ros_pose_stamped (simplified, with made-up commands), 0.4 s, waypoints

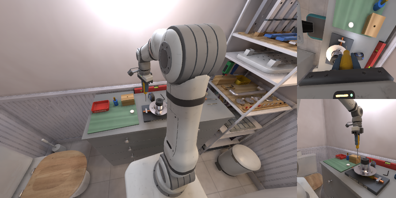R 519 1 234, 0 -1 -100, 96 29 0, 27. Base. Camera 2 127 664, 68 -20 -70, -28 -96 0
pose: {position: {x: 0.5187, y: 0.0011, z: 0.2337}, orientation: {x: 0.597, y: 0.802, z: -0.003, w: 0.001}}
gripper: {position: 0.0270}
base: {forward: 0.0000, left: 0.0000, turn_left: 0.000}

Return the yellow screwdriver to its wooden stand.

pose: {position: {x: 0.5624, y: 0.0454, z: 0.2385}, orientation: {x: 0.877, y: 0.481, z: -0.001, w: -0.002}}
gripper: {position: 0.0001}
base: {forward: 0.0001, left: 0.0000, turn_left: -0.001}
